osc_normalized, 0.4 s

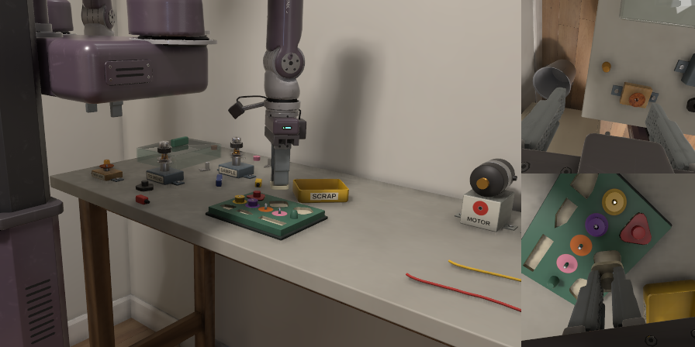R 317 -205 74, 0 0 -100, 66 75 0, 14. L 284 326 152, -1 0 -100, 0 -100 0, 94. Base. Camera -479 -793 356, 75 60 -27, 63 -78 2

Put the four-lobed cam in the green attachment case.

[0.005, -0.008, -0.034, 0.000, 0.000, 0.000, 1.00, 0.000, 0.002, -0.001, 0.000, 0.000, 0.000, -1.00, 0.000, 0.000, 0.000]
